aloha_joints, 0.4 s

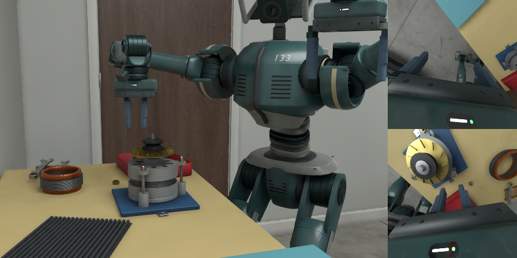R joints 108 57 -97 115 -78 93 23, 403 -232 202, 1 0 -100, 59 -81 0, 30. L joints 141 52 -122 84 -62 103 -154, 455 352 356, 0 0 -100, 0 -100 0, 110. Torso joints 359. Base. Camera 1206 612 381, -77 -61 -17, -62 78 1
[2.460, 0.909, -2.138, 1.458, -1.085, 1.804, -2.687, 1.00, 1.888, 0.987, -1.695, 2.014, -1.359, 1.621, 0.396, 0.27, 0.359, 0.000, 0.000, 0.000]

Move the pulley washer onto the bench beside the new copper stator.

[2.460, 0.909, -2.137, 1.458, -1.085, 1.804, -2.687, 1.00, 1.898, 0.763, -1.648, 1.916, -1.310, 1.626, 0.561, 0.27, 0.359, 0.000, 0.000, 0.000]
